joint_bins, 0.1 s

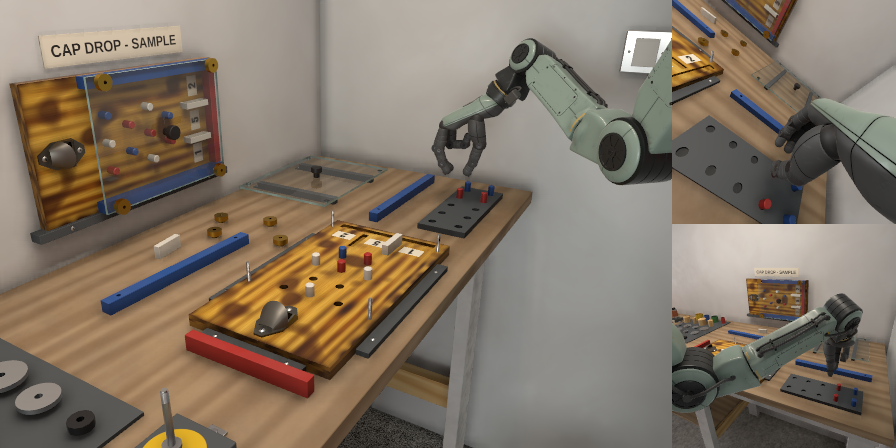R joints 6 21 91 28 -87 -45, 662 47 94, 0 1 -100, 73 69 1, 23, tips 20 35 149, 31 77 150, 9 77 150, -14 49 80. Torso joints 741. Base. Camera -375 684 455, 87 -30 -39, -32 -95 0

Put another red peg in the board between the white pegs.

131 131 120 129 131 124 52 128 128 128 128 128 128 128 128 128 128 128 128 128 128 128 128
